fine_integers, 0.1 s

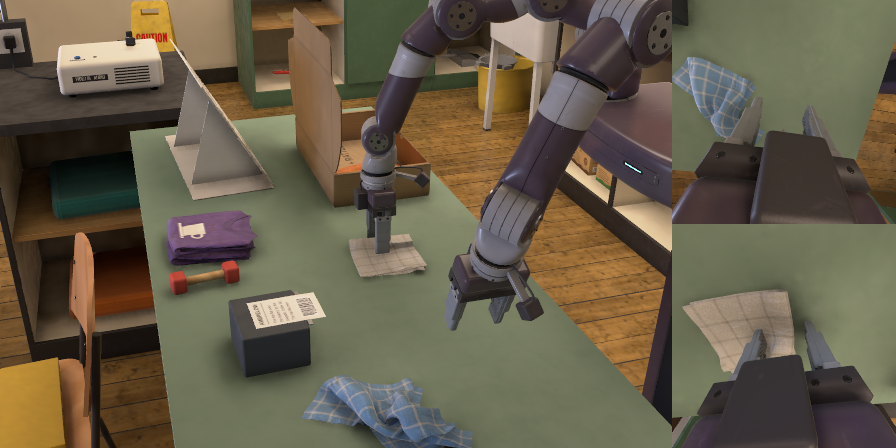R 487 -249 14, 0 5 -100, -4 -100 -5, 56. L 488 225 142, 0 -37 -93, -100 0 0, 59. Base. Camera 924 1137 815, -22 -86 -47, -97 25 -1
48737,-24926,1417,-30932,638,-2,5576,48815,22462,14155,20102,-20139,3925,5899,0,0,0

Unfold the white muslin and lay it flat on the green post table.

48710,-24910,1229,-30932,640,5,5576,48819,22467,14148,20097,-20134,3934,5899,13,15,1
